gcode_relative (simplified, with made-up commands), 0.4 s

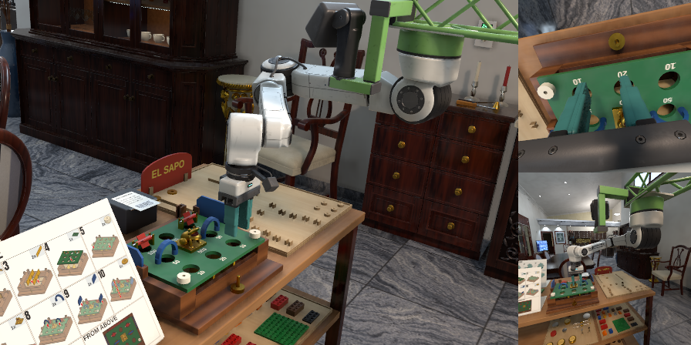R 595 326 159, 0 0 -100, 0 100 0, 39. Base. Camera -33 1298 720, 48 -80 -35, -84 -54 8

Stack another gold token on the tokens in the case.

M100 (base) 54.4 -49.8 0.0
